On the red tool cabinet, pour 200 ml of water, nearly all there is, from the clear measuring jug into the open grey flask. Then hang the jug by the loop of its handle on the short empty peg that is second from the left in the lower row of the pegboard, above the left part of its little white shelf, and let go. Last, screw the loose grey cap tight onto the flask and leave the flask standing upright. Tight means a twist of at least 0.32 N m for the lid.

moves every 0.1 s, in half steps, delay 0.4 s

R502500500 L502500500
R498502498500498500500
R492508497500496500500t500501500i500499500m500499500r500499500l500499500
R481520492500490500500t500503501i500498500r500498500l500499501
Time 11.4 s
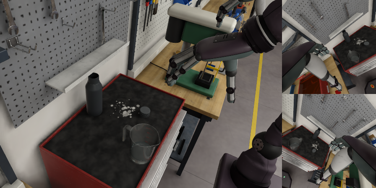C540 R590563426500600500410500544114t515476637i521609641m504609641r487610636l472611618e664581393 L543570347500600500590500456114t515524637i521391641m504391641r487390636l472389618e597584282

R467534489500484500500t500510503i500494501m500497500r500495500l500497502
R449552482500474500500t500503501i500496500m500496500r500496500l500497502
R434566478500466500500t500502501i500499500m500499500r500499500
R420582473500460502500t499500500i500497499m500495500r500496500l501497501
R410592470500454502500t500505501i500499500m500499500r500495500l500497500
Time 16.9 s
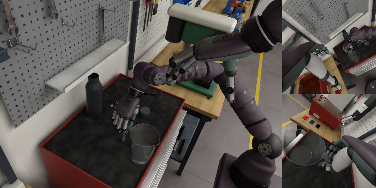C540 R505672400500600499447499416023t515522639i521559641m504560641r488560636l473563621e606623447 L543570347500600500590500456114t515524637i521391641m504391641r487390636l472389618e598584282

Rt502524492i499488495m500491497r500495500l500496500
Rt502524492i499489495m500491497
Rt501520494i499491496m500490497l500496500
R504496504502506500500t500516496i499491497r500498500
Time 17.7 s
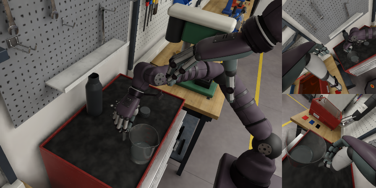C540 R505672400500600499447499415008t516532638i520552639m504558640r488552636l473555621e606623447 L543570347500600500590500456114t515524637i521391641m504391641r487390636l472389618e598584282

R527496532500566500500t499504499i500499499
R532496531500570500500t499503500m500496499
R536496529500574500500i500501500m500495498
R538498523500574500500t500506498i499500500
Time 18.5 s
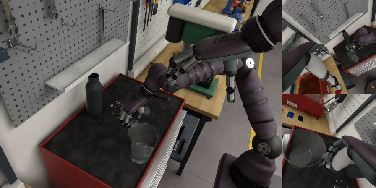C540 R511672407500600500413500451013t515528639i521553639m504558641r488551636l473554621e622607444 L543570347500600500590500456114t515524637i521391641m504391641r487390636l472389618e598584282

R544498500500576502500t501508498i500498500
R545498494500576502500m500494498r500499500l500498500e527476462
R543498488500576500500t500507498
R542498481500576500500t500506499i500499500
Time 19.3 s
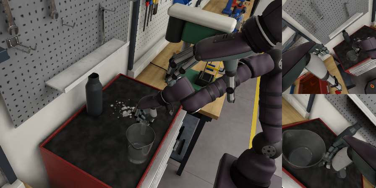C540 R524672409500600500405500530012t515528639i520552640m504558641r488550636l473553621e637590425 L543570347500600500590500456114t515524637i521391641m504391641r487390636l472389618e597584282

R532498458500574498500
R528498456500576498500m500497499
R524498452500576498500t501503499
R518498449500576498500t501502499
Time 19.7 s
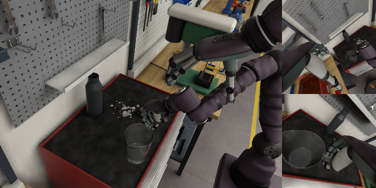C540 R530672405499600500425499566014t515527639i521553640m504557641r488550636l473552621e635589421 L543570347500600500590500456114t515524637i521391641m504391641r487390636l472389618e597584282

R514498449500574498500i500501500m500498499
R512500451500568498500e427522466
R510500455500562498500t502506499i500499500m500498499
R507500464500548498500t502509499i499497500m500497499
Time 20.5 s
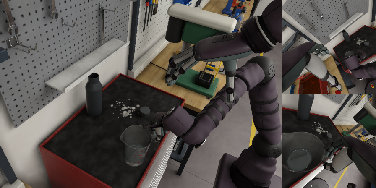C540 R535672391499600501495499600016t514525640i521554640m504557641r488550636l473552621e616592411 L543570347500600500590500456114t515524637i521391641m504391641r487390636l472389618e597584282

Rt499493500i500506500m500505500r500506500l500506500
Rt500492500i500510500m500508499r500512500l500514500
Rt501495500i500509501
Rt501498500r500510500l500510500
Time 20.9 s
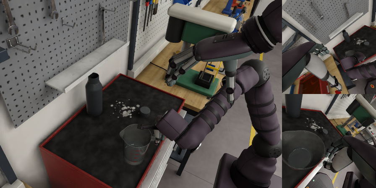C540 R536672388500600501510499599015t515526640i521554640m504558641r488550636l473552621e611594409 L543570347500600500590500456114t515524637i521391641m504391641r487390636l472389618e598584282

hold
Ri500501500m500499500
Rt500498500i500502500m500501500r500503500l500503500
R504492500
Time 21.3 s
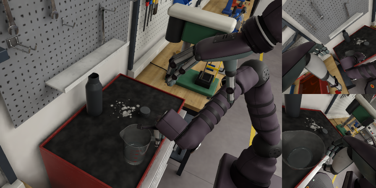C540 R536672388501600501511499599033t514517640i521564640m504566640r488561636l473565621e611594409 L543570347500600500590500456114t515524637i521391641m504391641r487390636l472389618e597584282

R504486500t500495500i500505500m500505500r500506500l500506500
R504470500t500495500i500506500m500506500r500506500l500505500
R502456500l500504500
R502440500t500493500i500507500m501507500r500506500l500506500
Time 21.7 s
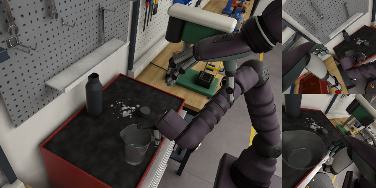C540 R536672388501600501511499599035t515517640i521567641m504567640r488567636l473570621e611594409 L543570347500600500590500456114t515524637i521391641m504391641r487390636l472389618e597584282

R502432500t500495500i500504500m501504500r500504500
R502436500t500494500i500505500m500505500r500505500l500506500
R504450500
R504468500
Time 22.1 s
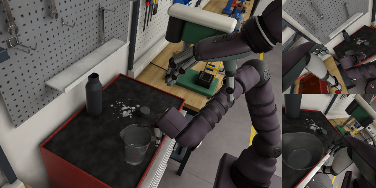C540 R536668388501600501511499599046t515512640i521573641m503573640r488574636l473576621e612594408 L543570347500600500590500456114t515524637i521391641m504391641r487390636l472389618e597584282

hold
hold
hold
hold
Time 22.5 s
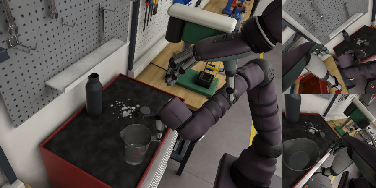C540 R536659388501600501511499599059t514505640i521578641m504579640r488579636l473582621e614592407 L543570347500600500590500456114t515524637i521391641m504391641r487390636l472389618e597584282

Lt500501500i500498500
Lt500507497i500492496m500495498r500498499
Lt500515491i500488492m500489493r500491495l499495497
Lt500519486i500480485m500485489r500483489l499492495
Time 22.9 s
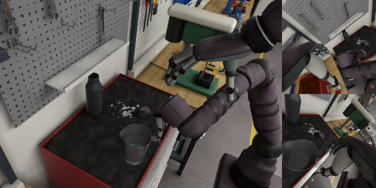C540 R536657388501600501511499599060t515504640i521579641m504579640r488580636l473583621e614592407 L543570347500600500590500456114t515524637i521391641m504391641r487390636l472389618e597584282

Lt500516487i500486489m500485488r500481486l498483487
Li500489491r500488490
Lt500504495m500491493r500492493l498486487
Lt500502498
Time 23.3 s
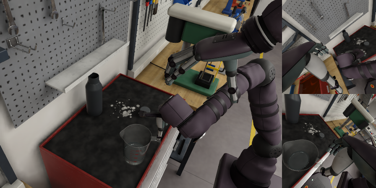C540 R536657388501600501511499599060t515504640i521579641m504579640r488580636l473583621e614592407 L543570347500600500590500456114t515535632i521381635m504383636r487385633l472386617e597584282

Li500499499r500497498
R502498502498498502500i500501500r500501500 L500502500t500500501i500500501m500499500r500499500l500497497
R502498504498496504500 L494508501502500496500m500500501r500500501
R499498510496490506500t500499500i500501500m500501500r500501500l500501500 L484520505507500493500t500498501i500501501r500501501
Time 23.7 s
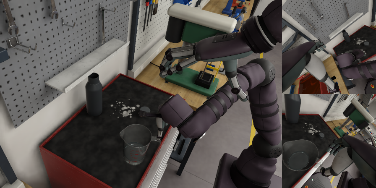C540 R536657388501600501511499599060t515504640i521579641m504579640r488580636l473583621e614592407 L543570347500600500590500456114t515547621i521367624m504369625r487368620l470371605e597584282

R497498516493484509500r500501500 L471534508513500487500t500495503i500503501m500502501l500499499
R492498525489476513500t500498500i500502500m500502500r500502500l500502500 L455552510518498481500t500499500i500502501m500501500r500502501l500501500
R489498535484468519500m500502500 L439570513522498474500t500497502i500504502m500502500
R484498543482460523500t500497500i500503500m500503500r500503500l500503500 L424586516529498468500t500501500i500499500m501500500r500502502l500501501
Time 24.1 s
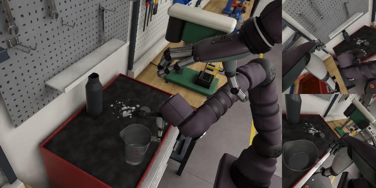C540 R535657388500600500510500600060t515504640i521580641m504579640r488580636l473583621e615592408 L542571347501600500590499456114t515548621i521367624m504367624r487366620l469368602e597584282

R482498549480454526500 L416598517533498463500t500497503i500502501m500502501r500501501
R480498552478450528500t501497500i500503500m500503500r500503500l500503500 L417608513537500461500t500501501i500500501m500502503r500502502l500501502
R479496554477448530500 L423614508540502459500t500498502i500503502m500501501r500501501
R479498556477448530500t500497500i500503500m500503500r500503500l500503500 L436616501541506461500t500493505i500505503m500502501r500502501
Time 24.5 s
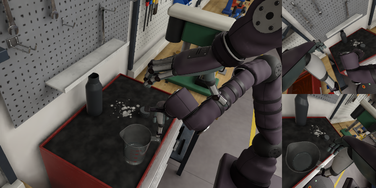C540 R533657392493600493496507600064t514503640i521581641m504581640r488582636l473585621e621590411 L535579350513599509589493456114t515544623i521371626m504369624r487368621l469369602e597584280

R479498556477448530500 L448618496543510461500t500499499i500501500m500501500
R477500556475450530500t500496500i500503500m500503500r500503500l500503499 L461620489545512462500t500496502i500503501m500502501r500502501l500501501
R475500556475452530500 L471624486549514464500t500503498i500499500m500499500r500501501
R473500560475460532500t500496500i500504500m500504500r500504500l500503500 L475626484551512466500t500496503i500503502m500501500r500501502l500501501
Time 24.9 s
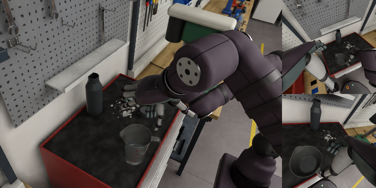C540 R529657399482596478467516593070t515499640i521584641m504585640r488585636l473588621e635587417 L523596353534590527586482452114t515543625i521372627m504370626r487370622l469370604e595585279

R471502562473470534500 L477628486551508470500t500501500i500499500m500500501
R469502564471484536500t500497500i500504500m500504500r500504500l500504500 L475630492552502472500t500494503i500503501m500503501r500501501l501501501
R464506567469496538500t500498500 L472632498552494476500t500501499i500499500m500499500
R462510569465510537500t500496500i500504500m500504500r500504500l500504500 L466636503552484480500t500496503i500503502m500501500r500502501l500502502
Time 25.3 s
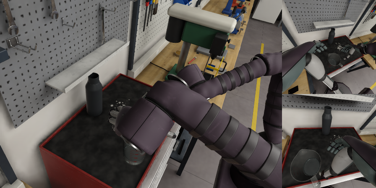C540 R525657407477589460441520578077t515496640i521588641m504588640r488588636l473591620e646586420 L518615353554572543577477441114t515540627i521374628m504371626r487372623l469371605e592586279

R460512569463520537500 L463638509552476482500t500503499i500498499m500499500
R460512569461528537500t500496500i500504500m500504500r500504500l500504500 L461638513551470484500t500494504i500503501m500502501l500501501
R458516567459532537500 L460638517551466486500t500504497i500498500m500502503
R459516565459534537500t500496500i500504500m500504500r500504500l500503500 L464636521547466488500t500498501i500501501m499500500
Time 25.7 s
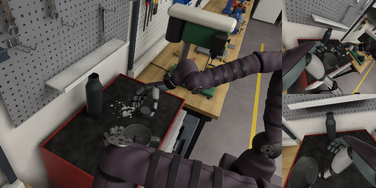C540 R519657416465575444430519569085t515492640i521592641m504592640r488593636l472595621e648587423 L514634353565548559573483434114t515538628i521375629m504372627r487372625l470372606e584587282

R461516565463534537500l500502500 L470630526541470487500t500492504i500505502m500502500
R463516565471536538500t500496500i500505500m500505500r500505500l500502501 L482618529535476491500t500503498i500499500m500501501
R464518565479538538500 L491604531527480492500e411566529
R465520563487542537500t500496499i500505499m500505500r500505500l500506499e427512486 L501586532518486496500i500496499m500500502
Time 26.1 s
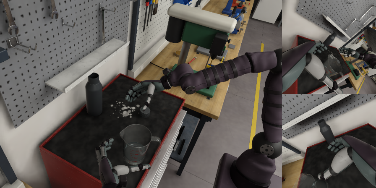C540 R511659426444553437436520574094t515487640i521596641m504596640r487597636l472600621e645589427 L507655356558522579581494442114t515537629i521375630m504374629r487374626l470374607e571592286

R467522561497544538500l500504499e419516483 L505568531510492497500
R469524560505546537500t500495499i500505500m500505500r500505500l500504499 L510548525506496499500t500501500
R469526556511548535500l500502499 L508532519
R466530549511546533500t501496499i500504500m500504500r500504500l500503498 L509518513
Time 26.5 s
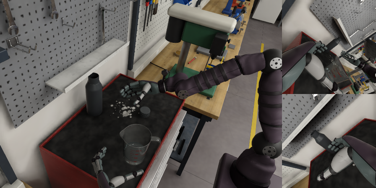C540 R503660437423529443447521582103t515483640i521601641m504601640r487602636l472603621e636591427 L503673362548504588588499452114t515539628i521375630m504374630r487374626l470374607e555602290

R460534541512542529500 L505508506
R457538533510534523500t500498499i499502500m500503500r500502500l500503499
R454538522508526519500l500499501
R455536512505518512500i500501500r500501500l500499501
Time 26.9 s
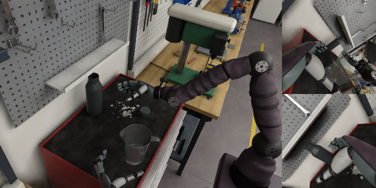C540 R497663447408513464465510593113t515478638i522607641m504606640r487607636l472608620e624594425 L504681366545500589589500455114t515541627i521375630m504374630r487374626l470374607e548608293

R458532503l500501500
R466526499500506504500
R476520496l500501499
R486512499
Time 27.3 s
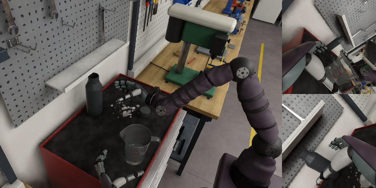C540 R489669454402503482482501598114t515475637i521609641m503609640r487609636l472610619e609602424 L504682366545500589589500455114t515541627i521375630m504374630r487374626l470374607e547608294

hold
hold
hold
hold
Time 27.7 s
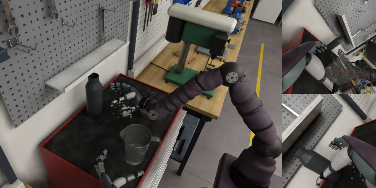C540 R483673454401500485485500599114t515475637i521609640m503610640r487610636l472609619e601607424 L504682366545500589589500455114t515541627i521375630m504374630r487374626l470374607e547608294

hold
hold
L504496500
hold
hold
L504498500
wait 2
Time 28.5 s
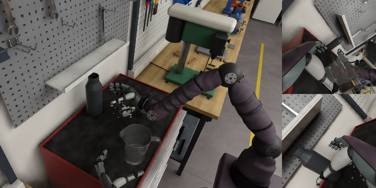C540 R483674454401500485485500599114t515475637i521609640m503610640r487610636l472607620e600608423 L504681366545500589589500455114t515541627i521375630m504374630r487374626l470374607e547608294

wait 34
R494498498 L507498509
R486498497t500501501i500499500m501499500r500499500l500504498 L511498517
R468496493 L519500534
R454496492502498502500t500503501i500497500m500496500r500497500l500501499 L526502548498498500500r500502501l500502501
R439496489t500502501i500497500 L535502563t500496502i500503501m500501500
R431498488t500505502i500494500m500495500r500496500l500496502 L538502569t500496503i500505504m500505504r500504503l501505504
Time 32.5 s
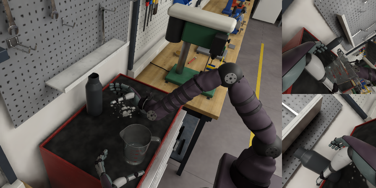C540 R482673454401500486486500599114t515476637i521609640m504610640r487610636l472607620e599608423 L505681367545500589589500455114t515541627i521375630m504374630r487374626l470374607e548608294

R433498488t500506502i500498500m500499500r500496500 L537504567t500496504r500504503l501503503
R439498489t500512503i500495501m500498500r500494500l500499499 L535504563i500504503m500505503r500504503l501503503
R449498492t500503500i500495500m500495500l500498499 L530502555t500498501i500505503m500505503r500504503l501505504
R458496493t500501499r500495500 L524502544t500497501i500505503m500505503r500504503l501506504
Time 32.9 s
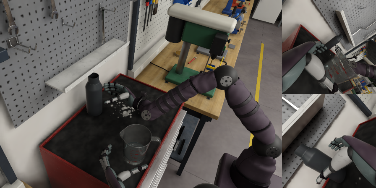C540 R474673453401500485485499599113t515479638i521606640m504606640r487607636l473605621e596611423 L509682374545500590590500455114t515539628i521376631m504375630r487376626l470376609e548607296

R472498496i500497499m500495500 L517502534t500495502i500505503m500504503r500504503
R482498497t500504501i500497500m500498500l500500499 L512500521i500503502m500503502r500504502
Rt500512502i500493501m500496500 L509500513
R496498498t500500499i500500501m500499500 Lt500499501
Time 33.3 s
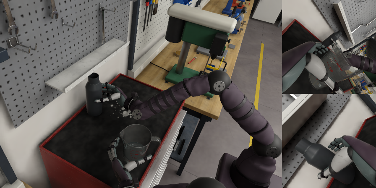C540 R464673451401499484484499599098t515488641i521600641m504601640r487601636l473601623e590617421 L514683384544500590590500456114t515535632i521382636m504382635r488381630l471381613e548607299

Rt500496499i500502500 Lt500502499i500501500
Rt500498498i500495499m500494500r500494500l500495500 Lt500496501i500505501m500502500r500506503l501505503
R502498500t500511499i500490499m500488500r500488500l500489500 Lt500496502i500505502m500505502r500504503
Rt500512500i500488500m500488500r500488500l500489499 Lt500490505i500510502m500512502r500511502l501511505
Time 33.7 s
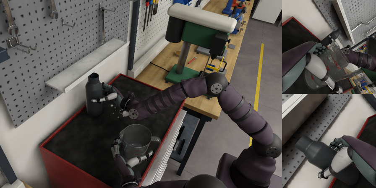C540 R461673451401500485485499599087t515493641i521594641m504597640r488598636l473601621e588619420 L515683387544500590590500456114t515531634i521386638m504385638r488385633l471385615e548607300

Rt500512500i500489500m500488500r500488500l500490499 Lt500491505i500508502r500511501l501509503
Rt500504501i500498500m500501500r500496500l500496500 Lt500492504i500507501m500509501r500512500l500507502
Rt500516501i500494500m500500499 Lt500501500i500503501m500502501r499500500l500504500
Rt501528500i499489499m500498499r500497499 Lt500488504i500509502m500504501r500501500l500502500
